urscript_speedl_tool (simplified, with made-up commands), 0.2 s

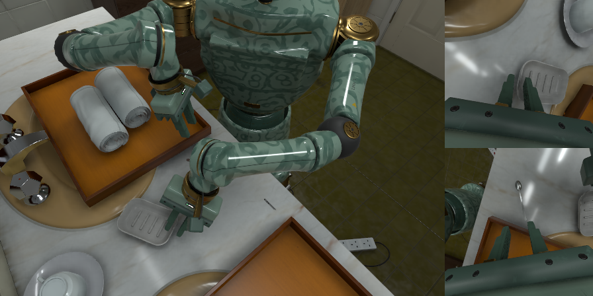R -76 505 422, 20 98 -6, -29 0 -96, 32. L -97 603 215, -42 87 -26, -88 -33 35, 18. Camera 1437, 1 82 58, 100 -1 0

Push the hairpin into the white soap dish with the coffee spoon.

right: speedl(in_tool([0.000, 0.000, 0.000, 0.00, 0.00, 0.00]), a=5)
right: rq_move(181)
left: speedl(in_tool([-0.013, -0.003, 0.046, 0.00, 0.01, 0.01]), a=5)
left: rq_move(225)
